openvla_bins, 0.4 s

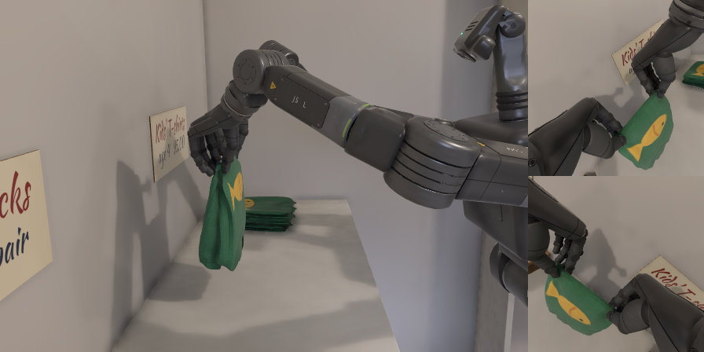R -75 -47 1053, 1 99 14, -100 1 -3, 0, tips 16 36 124, 22 52 126, 2 50 126, -13 47 121, -28 49 109. L -87 -20 931, 1 89 45, 88 21 -43, 2, tips 17 -33 125, 21 -52 126, 6 -49 126, -12 -47 121, -27 -49 109. Base. Camera 459, -3 -98 -21

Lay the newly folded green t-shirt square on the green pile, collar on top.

141 119 150 128 122 124 0 128 128 128 128 128 128 128 128 128 128 128 128 128 128 128 144 119 150 128 123 125 1 128 128 128 128 128 128 128 128 128 128 128 128 128 128 128 128 128 128
